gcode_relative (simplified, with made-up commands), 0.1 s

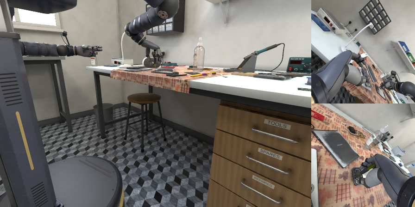R 557 -158 818, 12 -10 -99, 67 -73 15, 22, tips 15 28 124, 23 66 125, 7 66 126, -10 40 66, -22 39 59. L 470 230 905, 29 -96 0, -96 -29 0, 35, tips 15 -22 124, 24 -72 125, 6 -72 125, -10 -40 66, -22 -39 59. Base. Camera -283 -670 856, 82 49 -29, 52 -86 0

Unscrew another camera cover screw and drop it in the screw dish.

T1 G91 G1 X0.5 Y0.6 Z0.0 A-0.1 B-0.1 C-3.9 S22.9
T2 G91 G1 X0.0 Y0.0 Z0.0 A0.0 B0.0 C0.0 S34.6
